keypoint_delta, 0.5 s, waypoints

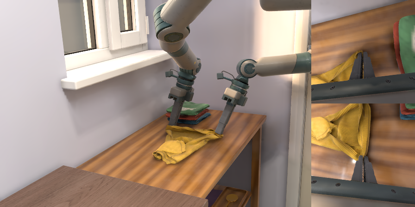R 221 479 1274, -43 90 -12, 46 33 82, 4. L 42 478 1358, -31 95 0, 48 16 86, 4. Base. Camera 1285, -1 27 96, 100 5 0

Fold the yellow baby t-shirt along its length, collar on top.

R499499499499498496503501503 L500500500502501504497499496 B500500500
